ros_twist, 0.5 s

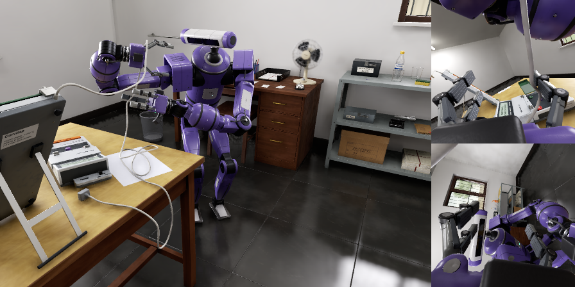R 441 -284 1166, 0 98 -18, 0 -18 -98, 108. L 477 -468 1026, 22 -91 34, -94 -30 -18, 115. Camera 1815 -474 1376, -88 26 -40, 28 96 1

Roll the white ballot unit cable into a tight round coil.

right_twist: {linear: {x: 0.000, y: 0.000, z: 0.000}, angular: {x: 0.00, y: 0.00, z: 0.00}}
right_gripper: {position: 0.108}
left_twist: {linear: {x: 0.001, y: -0.025, z: 0.008}, angular: {x: 0.00, y: 0.00, z: 0.00}}
left_gripper: {position: 0.075}
